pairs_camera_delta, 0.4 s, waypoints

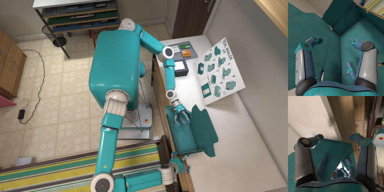R 228 384 872, 58 5 81, -59 -66 46, 83, tips 0 -48 123, 48 0 123, 0 49 123, -48 0 123. L 282 178 974, 42 87 -25, -91 40 -13, 88, tips 0 50 123, 51 0 123, 0 -51 123, -51 0 124. Base. Camera 1014, -1 -46 -89

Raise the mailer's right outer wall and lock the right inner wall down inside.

R: position x=+3 y=-25 z=+13 rotation rx=-0.4 ry=-4.8 rz=-7.8 grip=-1 thumb thumb_x=+0 thumb_y=+0 thumb_z=+0 middle middle_x=+0 middle_y=-1 middle_z=+0 ring ring_x=-2 ring_y=+0 ring_z=-1 | L: position x=-3 y=+4 z=+12 rotation rx=-0.1 ry=-0.4 rz=+0.5 grip=-15 index index_x=+0 index_y=+0 index_z=+0 middle middle_x=+0 middle_y=+5 middle_z=-1 ring ring_x=-35 ring_y=+0 ring_z=-12
